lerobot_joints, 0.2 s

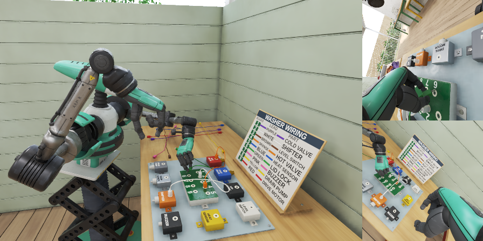R joints 110 73 -46 90 102 -108 -7, 428 -390 379, -1 0 -100, 85 53 -1, 16, tips 15 25 124, 15 68 126, 7 43 74, -10 40 66, -21 39 60. L joints 77 28 -65 98 89 -66 -62, 499 -56 77, 38 -17 -91, 42 91 0, 3, tips 16 -34 125, 16 -59 126, 7 -45 64, -10 -43 56, -22 -41 51. Torso joints 206. Base. Camera 593 -904 594, -14 94 -32, 99 15 0
{"right_j1.pos": 109.9, "right_j2.pos": 73.2, "right_j3.pos": -45.8, "right_j4.pos": 89.5, "right_j5.pos": 101.9, "right_j6.pos": -107.9, "right_j7.pos": -7.4, "right_grip.pos": 16, "right_thumb_x.pos": 14.9, "right_thumb_y.pos": 24.9, "right_thumb_z.pos": 124.2, "right_index_x.pos": 15.1, "right_index_y.pos": 68.1, "right_index_z.pos": 125.6, "right_middle_x.pos": 6.6, "right_middle_y.pos": 43.1, "right_middle_z.pos": 73.9, "right_ring_x.pos": -9.7, "right_ring_y.pos": 39.9, "right_ring_z.pos": 65.8, "right_little_x.pos": -21.5, "right_little_y.pos": 39.1, "right_little_z.pos": 59.6, "left_j1.pos": 77.5, "left_j2.pos": 28.5, "left_j3.pos": -64.8, "left_j4.pos": 98.4, "left_j5.pos": 89.1, "left_j6.pos": -66.3, "left_j7.pos": -61.6, "left_grip.pos": 3, "left_thumb_x.pos": 15.7, "left_thumb_y.pos": -33.9, "left_thumb_z.pos": 124.5, "left_index_x.pos": 15.7, "left_index_y.pos": -58.6, "left_index_z.pos": 125.6, "left_middle_x.pos": 6.9, "left_middle_y.pos": -44.5, "left_middle_z.pos": 63.7, "left_ring_x.pos": -10.3, "left_ring_y.pos": -42.8, "left_ring_z.pos": 56.2, "left_little_x.pos": -21.9, "left_little_y.pos": -41.5, "left_little_z.pos": 51.3, "t1.pos": 205.9, "forward.pos": 0.0, "left.pos": 0.0, "turn_left.pos": 0.0}

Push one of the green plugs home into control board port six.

{"right_j1.pos": 109.9, "right_j2.pos": 73.2, "right_j3.pos": -45.8, "right_j4.pos": 89.5, "right_j5.pos": 101.9, "right_j6.pos": -107.9, "right_j7.pos": -7.4, "right_grip.pos": 17, "right_thumb_x.pos": 15.0, "right_thumb_y.pos": 25.0, "right_thumb_z.pos": 124.2, "right_index_x.pos": 15.0, "right_index_y.pos": 67.8, "right_index_z.pos": 125.6, "right_middle_x.pos": 6.5, "right_middle_y.pos": 43.3, "right_middle_z.pos": 73.4, "right_ring_x.pos": -9.7, "right_ring_y.pos": 39.9, "right_ring_z.pos": 65.9, "right_little_x.pos": -20.7, "right_little_y.pos": 39.0, "right_little_z.pos": 59.2, "left_j1.pos": 77.5, "left_j2.pos": 28.5, "left_j3.pos": -64.8, "left_j4.pos": 98.4, "left_j5.pos": 89.1, "left_j6.pos": -66.3, "left_j7.pos": -61.6, "left_grip.pos": 0, "left_thumb_x.pos": 16.7, "left_thumb_y.pos": -41.4, "left_thumb_z.pos": 122.5, "left_index_x.pos": 16.9, "left_index_y.pos": -50.7, "left_index_z.pos": 123.2, "left_middle_x.pos": 6.9, "left_middle_y.pos": -44.6, "left_middle_z.pos": 63.9, "left_ring_x.pos": -10.7, "left_ring_y.pos": -42.3, "left_ring_z.pos": 55.8, "left_little_x.pos": -21.4, "left_little_y.pos": -41.1, "left_little_z.pos": 51.7, "t1.pos": 205.9, "forward.pos": 0.0, "left.pos": 0.0, "turn_left.pos": 0.0}
